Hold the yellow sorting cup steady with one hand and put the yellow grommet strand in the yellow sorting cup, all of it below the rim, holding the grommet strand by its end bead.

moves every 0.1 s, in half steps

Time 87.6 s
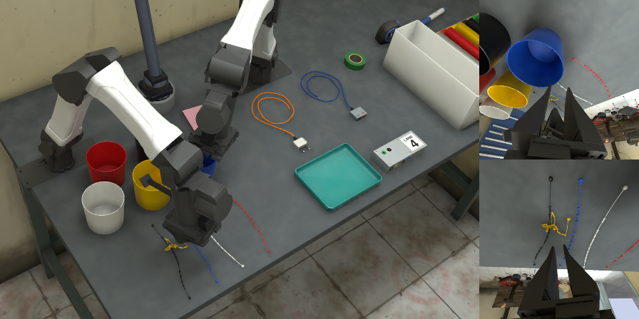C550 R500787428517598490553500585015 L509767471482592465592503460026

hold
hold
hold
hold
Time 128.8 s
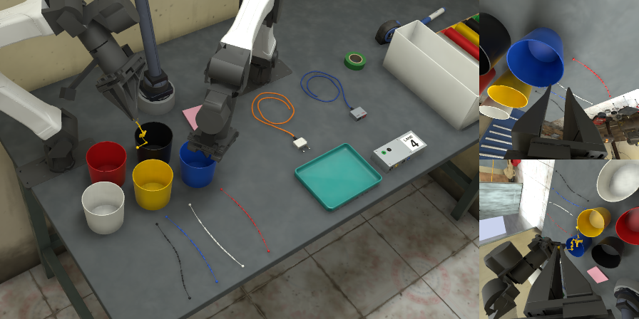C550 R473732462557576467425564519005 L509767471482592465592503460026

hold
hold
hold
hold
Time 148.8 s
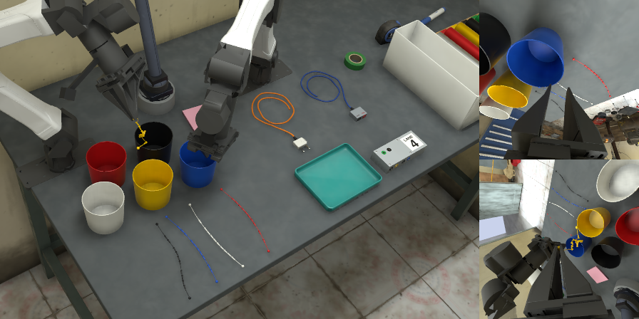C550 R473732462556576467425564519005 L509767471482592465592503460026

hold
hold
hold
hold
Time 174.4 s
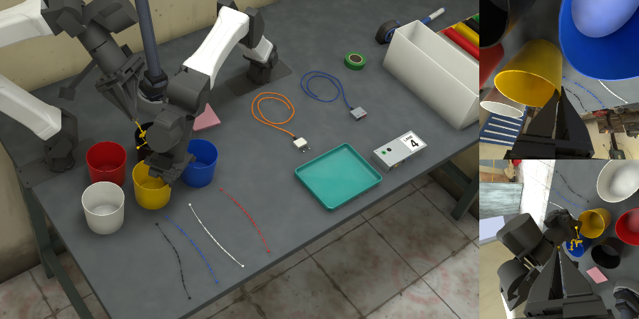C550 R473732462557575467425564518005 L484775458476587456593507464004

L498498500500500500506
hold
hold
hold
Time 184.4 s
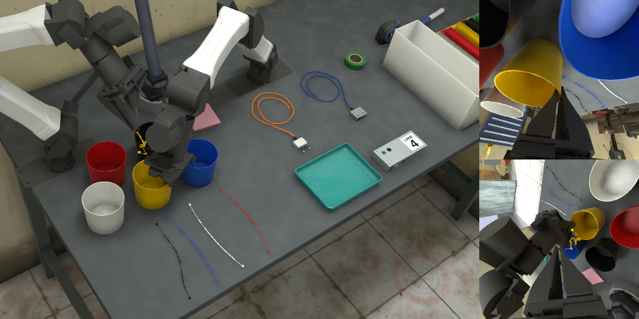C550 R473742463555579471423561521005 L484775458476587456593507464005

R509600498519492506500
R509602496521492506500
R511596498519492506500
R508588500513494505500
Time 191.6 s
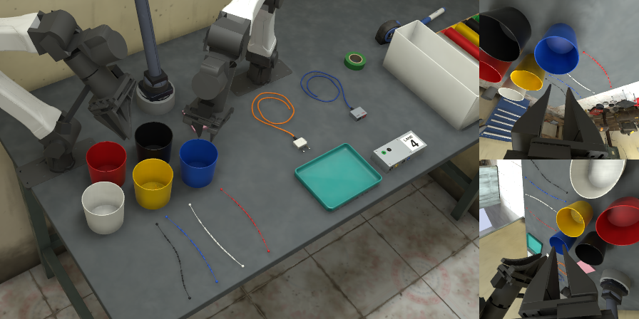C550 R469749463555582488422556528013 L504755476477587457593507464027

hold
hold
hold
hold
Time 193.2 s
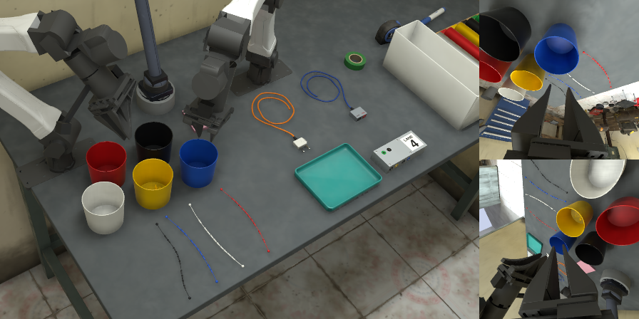C550 R469749463555582488422556528013 L504755476477587457593507464027

hold
hold
hold
hold
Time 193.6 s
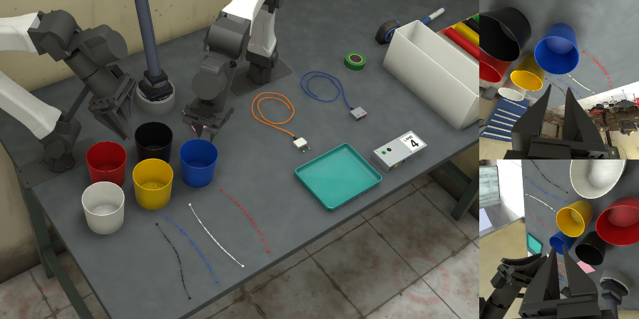C550 R469749463555582488422556528013 L504755476477587457593507464027

hold
hold
hold
hold
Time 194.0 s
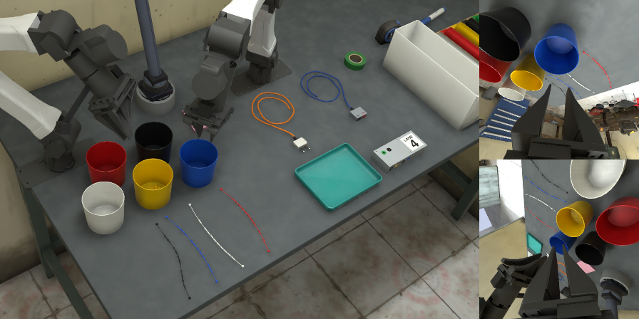C550 R469749463555582488422556528013 L504755476477587457593507464027

hold
hold
hold
hold
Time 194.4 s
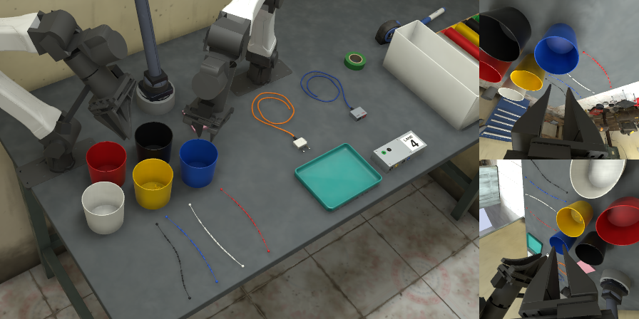C550 R469749463555582488422556528013 L504755476477587457593507464027

hold
hold
hold
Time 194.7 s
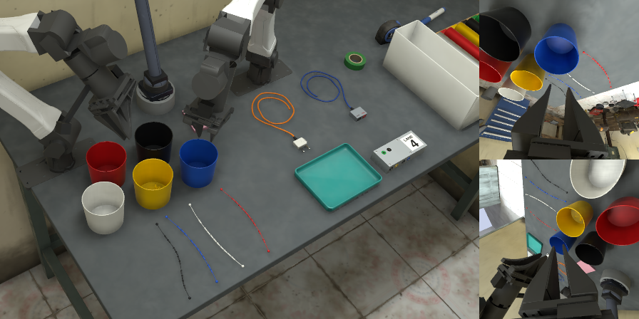C550 R469749463555582488422556528013 L504755476477587457593507464027

hold
hold
hold
hold
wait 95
done
